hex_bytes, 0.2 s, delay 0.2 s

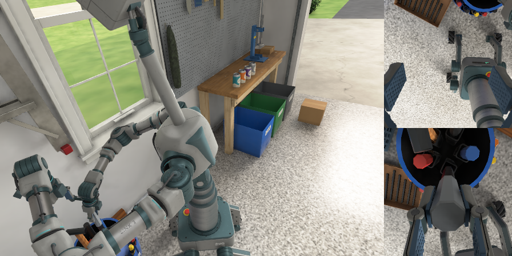R -596 943 625, -25 97 4, 12 0 99, 29. L -519 631 445, 0 100 0, -4 0 100, 96. Base. Camera 1550, -5 57 82, 100 9 0

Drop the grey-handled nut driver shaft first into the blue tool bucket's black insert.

7F780C83E800800800FF8800800800800800800000800800800
